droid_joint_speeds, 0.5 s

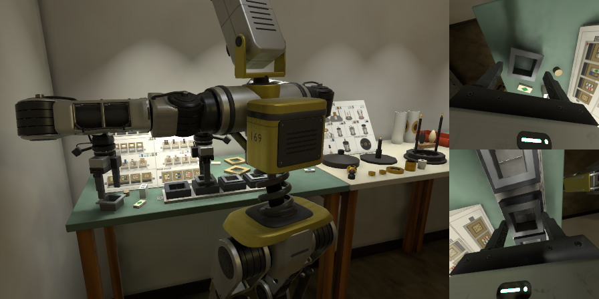R joints 98 1 -108 107 -87 71 -153, 293 63 66, -1 0 -100, -98 22 1, 69. L joints 113 84 -127 117 86 -77 -94, 343 384 65, 0 0 -100, 80 -59 0, 84. Torso joints 421. Base. Camera -609 461 429, 85 -45 -26, -48 -88 -2

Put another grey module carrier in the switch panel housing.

[-0.04, -0.01, -0.05, -0.02, -0.05, -0.03, 0.01, 0.47, 0.00, 0.00, 0.00, 0.00, 0.00, 0.00, 0.00, 0.24, 0.000, 0.000, 0.000, 0.000]
